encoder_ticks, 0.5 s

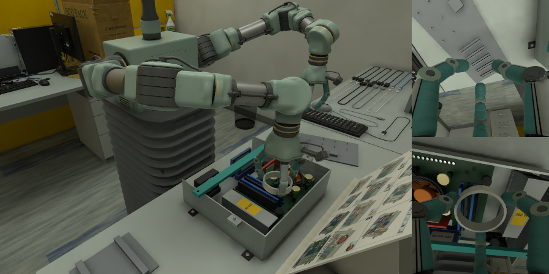R joints 103 8 -108 72 -101 94 -38, 566 -14 122, 0 0 -100, -35 -94 0, 69, tips 0 -42 146, 36 21 146, -37 22 146. L joints 128 59 -125 107 -104 99 -64, 449 358 184, 0 -1 -100, 27 -96 1, 39, tips 0 28 147, 24 -14 147, -24 -14 146. Torso joints 315. Base. Camera 833 -525 587, -62 59 -51, 70 72 -2
3216,2139,819,2865,896,3121,1619,69,0,-42,146,36,21,146,-37,22,146,3499,2722,624,3268,869,3179,1321,39,0,28,147,24,-14,147,-24,-14,146,315,0,0,2048

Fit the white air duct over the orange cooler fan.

3196,1987,842,2742,892,3146,1883,54,0,-25,142,15,8,140,-17,10,140,3499,2722,625,3269,869,3179,1322,40,0,28,147,24,-14,147,-24,-14,146,315,0,0,2048
